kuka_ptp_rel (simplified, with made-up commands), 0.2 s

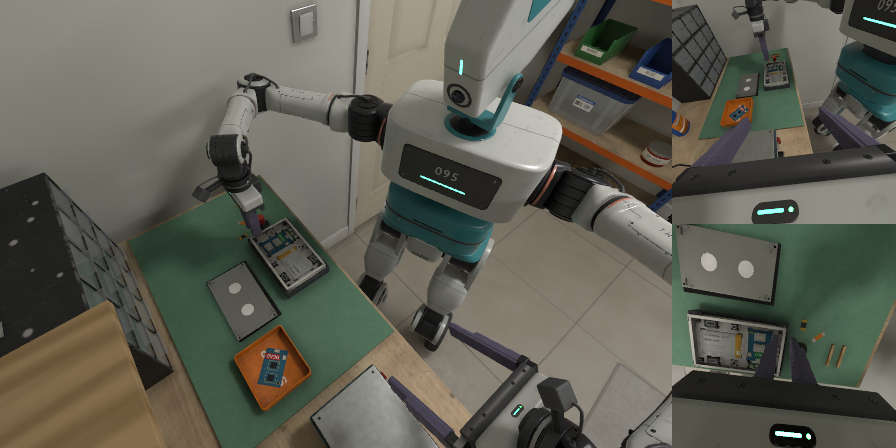R joints 88 82 -76 117 -85 101 -124, 365 -390 960, 0 0 -100, -35 -94 0, 21. L joints 117 39 -120 71 -11 84 -91, 481 115 1100, -29 -76 -58, -94 35 0, 128. Torso joints 335. Base. Camera 680 64 1648, -51 -32 -80, -53 85 0

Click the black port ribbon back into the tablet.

R: PTP_REL {A1 -1.74, A2 2.10, A3 -0.27, A4 -4.92, A5 -1.61, A6 -1.67, A7 -7.21}
